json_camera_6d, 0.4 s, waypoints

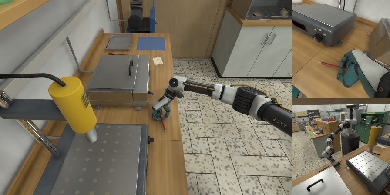R 80 124 865, 10 92 37, -99 12 -3, 0, tips 18 36 106, 21 53 108, 7 45 63, -10 42 57, -22 41 51. Camera 718, -2 -69 -72
{"arm": {"position": [0.080, 0.124, 0.865], "rotation": [0.067, 0.361, -0.930, -0.992, 0.120, -0.025], "gripper": 0.000, "thumb": [0.018, 0.036, 0.106], "index": [0.021, 0.053, 0.108], "middle": [0.007, 0.045, 0.063], "ring": [-0.010, 0.042, 0.057], "little": [-0.022, 0.041, 0.051]}}

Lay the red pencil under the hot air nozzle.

{"arm": {"position": [0.059, 0.092, 0.820], "rotation": [0.089, 0.462, -0.882, -0.960, 0.276, 0.048], "gripper": 0.000, "thumb": [0.019, 0.039, 0.105], "index": [0.019, 0.049, 0.106], "middle": [0.007, 0.045, 0.063], "ring": [-0.010, 0.043, 0.057], "little": [-0.022, 0.041, 0.052]}}
